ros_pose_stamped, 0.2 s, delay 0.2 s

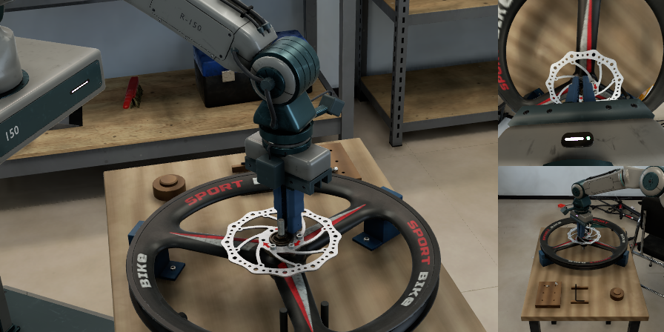R 721 -153 109, 0 1 -100, 96 -29 0, 7. Camera 1099 -1018 745, -39 77 -50, 90 42 -5
pose: {position: {x: 0.7212, y: -0.1526, z: 0.1086}, orientation: {x: -0.803, y: -0.596, z: -0.004, w: 0.003}}
gripper: {position: 0.0071}

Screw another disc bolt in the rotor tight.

pose: {position: {x: 0.7211, y: -0.1524, z: 0.1084}, orientation: {x: -0.773, y: -0.634, z: -0.002, w: 0.001}}
gripper: {position: 0.0225}
